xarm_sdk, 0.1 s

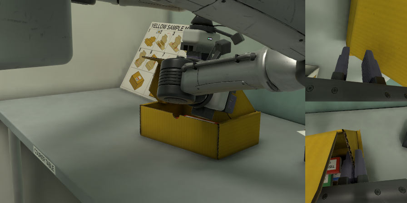R 524 37 116, 91 16 -39, 17 -99 0, 2. L 603 233 151, -17 -3 -99, -97 -17 17, 26. Base. Camera -137 -636 336, 55 80 -23, 82 -57 0
right.set_servo_cartesian([524.2, 37.4, 116.0, 179.5, -66.9, 10.2])
right.set_gripper_position(19)
left.set_servo_cartesian([603.3, 233.4, 151.1, 170.1, -0.2, -79.9])
left.set_gripper_position(236)
base.move(0.0, 0.0, 0.0)

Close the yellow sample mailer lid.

right.set_servo_cartesian([523.9, 37.2, 116.2, 180.0, -67.1, 9.8])
right.set_gripper_position(1)
left.set_servo_cartesian([611.8, 192.1, 134.6, 170.1, -0.2, -80.4])
base.move(-0.2, -0.1, 0.0)
